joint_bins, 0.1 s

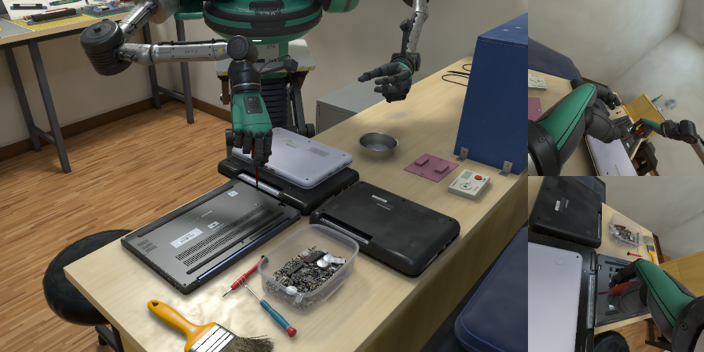R joints 71 39 -76 112 41 -82 59, 492 -69 101, -9 -10 -99, 98 18 -11, 9, tips 15 33 124, 23 58 126, 6 56 125, -10 43 56, -22 42 51. L joints -66 59 32 138 41 22 95, 363 211 207, 36 -93 -2, -93 -36 -3, 42, tips 15 -18 124, 23 -75 126, 6 -75 125, -10 -40 66, -21 -39 60. Torso joints 227. Base. Camera 1373 -137 584, -85 8 -51, 11 99 -2

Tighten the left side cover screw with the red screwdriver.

130 134 128 124 153 150 75 2 128 128 128 128 128 128 128 128 128 128 128 128 128 128 128 128 128 128 128 128 128 128 112 128 128 128 128 128 128 128 128 128 128 128 128 128 128 128 128 128 128 128
